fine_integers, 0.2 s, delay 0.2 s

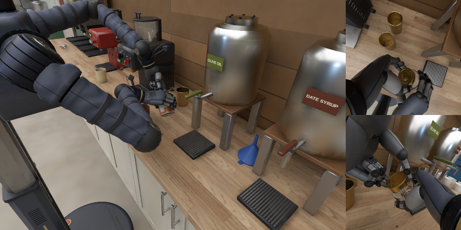R 529 -82 1068, 57 4 -82, 68 -59 44, 58, tips 16 11 124, 21 83 125, 4 85 125, -12 87 122, -28 82 109. L 533 -45 1115, -16 -68 -72, -59 -52 62, 52, tips 16 -11 125, 24 -79 125, 5 -78 126, -10 -43 56, -22 -42 51. Camera 67 -764 1557, 49 67 -55, 80 -59 0
52866,-8226,106770,24862,12768,8051,5814,1586,1065,12415,2092,8264,12528,358,8494,12515,-1201,8660,12151,-2774,8180,10869,53298,-4518,111491,22270,-8199,1124,5208,1588,-1138,12454,2405,-7893,12548,501,-7798,12556,-1043,-4326,5556,-2200,-4171,5076

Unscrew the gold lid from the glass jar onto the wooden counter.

52911,-8371,106886,24313,10825,8712,4272,1761,5470,11199,2016,5897,12115,358,7309,12250,-1125,7955,12123,-2697,7996,10887,53346,-4343,111750,23781,-1371,-1709,3688,1783,-5632,11055,2128,-5299,11946,532,-5685,11852,-1067,-4359,5534,-2157,-4167,5072
